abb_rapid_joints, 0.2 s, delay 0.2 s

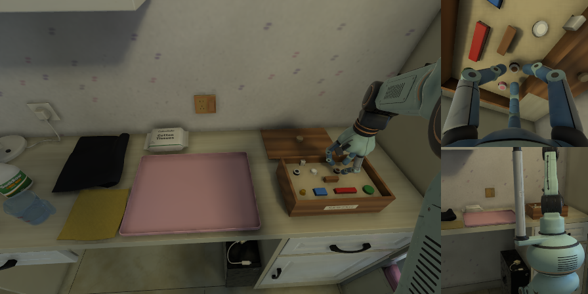R joints 25 23 90 5 57 -26, 462 -214 96, -1 0 -100, 100 -1 -1, 34, tips 0 -24 146, 21 12 146, -22 13 147. Torso joints 208. Base. Head -3 46. Camera 57 206 617, 70 -3 -72, -5 -100 0
MoveAbsJ [24.5,23.5,90.4,4.9,57.3,-26.5], vmax, fine, tool0;
g_MoveTo 33.8;
Set_thumb [0.0,-24.4,146.3];
Set_index [21.2,12.3,146.2];
Set_middle [-22.4,12.9,146.7];
Set_torso [207.7];
Set_base [0.0,0.0,0.0];
Set_head [-2.8,45.7];

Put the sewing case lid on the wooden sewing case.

MoveAbsJ [20.5,29.6,74.6,3.8,66.7,-21.4], vmax, fine, tool0;
g_MoveTo 38.2;
Set_thumb [0.0,-26.9,146.3];
Set_index [23.8,13.9,146.2];
Set_middle [-23.4,13.9,146.2];
Set_base [0.0,0.2,0.0];
